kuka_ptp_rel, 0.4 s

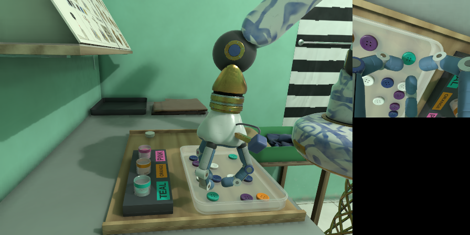R joints -57 45 -42 106 51 41 -8, 492 218 845, 9 9 -99, 99 -11 8, 25, tips 0 -21 132, 18 10 133, -18 10 133. Torso joints 525. Base. Camera 570 592 1092, 0 -96 -28, -100 0 2

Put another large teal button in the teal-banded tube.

PTP_REL {A1 1.99, A2 2.11, A3 2.79, A4 0.19, A5 2.32, A6 -2.70, A7 -2.13}
GRIP(25.6)
